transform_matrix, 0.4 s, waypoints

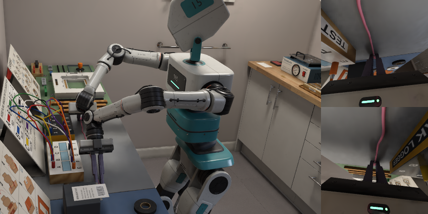R 516 -296 17, -5 -71 -70, 100 -7 0, 11. L 528 274 17, 2 70 -71, -100 2 0, 10. Base. Camera 768 1420 840, -34 -86 -39, -94 33 10
right matrix: 0.046 0.998 -0.047 0.516 0.699 -0.065 -0.712 -0.296 -0.713 0.000 -0.701 0.017; gripper: 0.011
left matrix: -0.012 -1.000 0.016 0.528 -0.709 0.020 0.705 0.274 -0.705 -0.002 -0.709 0.017; gripper: 0.010
base: 0.000 0.000 0.000

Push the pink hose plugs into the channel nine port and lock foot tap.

right matrix: 0.301 0.954 0.016 0.517 0.879 -0.270 -0.394 -0.299 -0.371 0.133 -0.919 0.065; gripper: 0.000
left matrix: 0.243 -0.968 0.063 0.532 -0.898 -0.200 0.392 0.252 -0.367 -0.152 -0.918 0.086; gripper: 0.000
